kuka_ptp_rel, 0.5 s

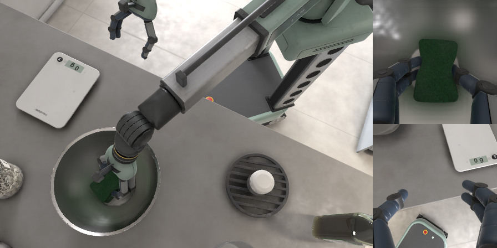R joints -28 93 40 4 -58 82, 570 129 140, 47 33 -82, 57 -82 0, 88, tips 0 -53 145, 12 52 147, -12 52 146. L joints 24 85 204 0 -58 90, 722 471 47, 42 19 -88, 41 -91 0, 41, tips 0 30 146, 12 -27 147, -12 -28 147. Torso joints 715. Camera 602 630 828, -15 -31 -94, -95 32 4

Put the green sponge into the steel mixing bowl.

R: GRIP(88.0)
L: PTP_REL {A1 -0.01, A2 -0.85, A3 1.7, A4 -0.01, A5 0.84, A6 0.01}
L: GRIP(25.5)
